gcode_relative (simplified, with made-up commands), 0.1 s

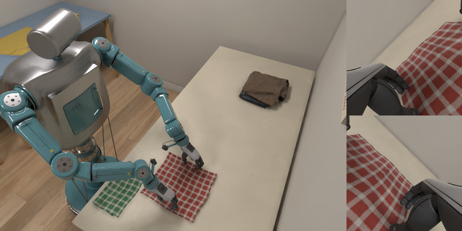R 652 -108 804, 2 0 -100, 100 -1 2, 44, tips 15 17 125, 21 76 125, 4 76 125. L 655 119 804, 1 -1 -100, -100 1 -1, 44, tips 15 -17 124, 21 -76 125, 4 -76 125. Base. Camera 927 -536 1852, -35 61 -71, 87 50 0

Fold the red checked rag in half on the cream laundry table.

T1 G91 G1 X0.4 Y-0.3 Z-1.0 A0.0 B0.0 C0.0 S44.5
T2 G91 G1 X0.0 Y0.0 Z-1.0
